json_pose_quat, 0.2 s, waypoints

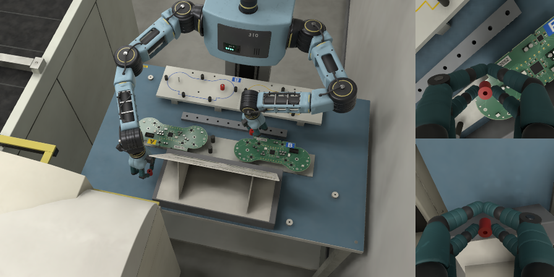R 592 -272 93, 2 5 -100, -98 18 -1, 0, tips 19 -8 127, 19 4 126, -19 15 131, -19 -15 131. L 325 100 103, -16 13 -98, 63 77 0, 0, tips 19 9 127, 19 -3 125, -19 -14 130, -19 16 130. Base. Camera 1213 159 1526, -48 -14 -86, -23 97 -3
{"right": {"position": [0.592, -0.272, 0.093], "rotation": [0.022, -0.639, 0.769, 0.013], "gripper": 0.000, "thumb": [0.019, -0.008, 0.127], "index": [0.019, 0.004, 0.126], "middle": [-0.019, 0.015, 0.131], "ring": [-0.019, -0.015, 0.131]}, "left": {"position": [0.325, 0.100, 0.103], "rotation": [0.099, -0.334, -0.937, -0.033], "gripper": 0.000, "thumb": [0.019, 0.009, 0.127], "index": [0.019, -0.003, 0.125], "middle": [-0.019, -0.014, 0.130], "ring": [-0.019, 0.016, 0.130]}, "base": [0.000, 0.000, 0.000]}

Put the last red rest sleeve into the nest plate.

{"right": {"position": [0.547, -0.279, 0.107], "rotation": [0.020, -0.588, 0.809, 0.016], "gripper": 0.013, "thumb": [0.019, -0.015, 0.130], "index": [0.019, 0.014, 0.130], "middle": [-0.019, 0.012, 0.130], "ring": [-0.019, -0.012, 0.130]}, "left": {"gripper": 0.015, "thumb": [0.019, 0.018, 0.130], "index": [0.019, -0.015, 0.129], "middle": [-0.019, -0.012, 0.129], "ring": [-0.019, 0.014, 0.129]}}
